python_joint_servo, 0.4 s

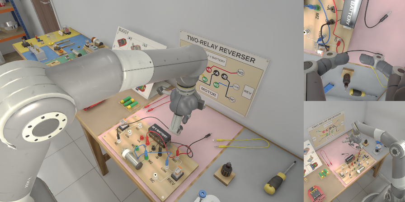R joints 36 27 34 87 -39 83 -36, 628 -115 998, 2 1 -100, 98 20 2, 20, tips 0 -23 158, 30 125 157, 0 20 160, -30 125 157. Torso joints 650. Base. Camera 212 -388 1553, 52 54 -66, 70 -72 -3
arm.servo_j([0.636, 0.470, 0.590, 1.512, -0.674, 1.445, -0.625])
arm.gripper.move(0.020)
arm.move_thumb(0.000, -0.023, 0.158)
arm.move_index(0.030, 0.125, 0.157)
arm.move_middle(0.000, 0.020, 0.160)
arm.move_ring(-0.030, 0.125, 0.157)
torso.move(0.650)
base.move(0.000, 0.000, 0.000)

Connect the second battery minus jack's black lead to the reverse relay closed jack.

arm.servo_j([0.488, 0.543, 0.423, 1.368, -0.674, 1.467, 0.037])
arm.move_thumb(0.000, -0.022, 0.158)
arm.move_middle(0.000, 0.021, 0.160)
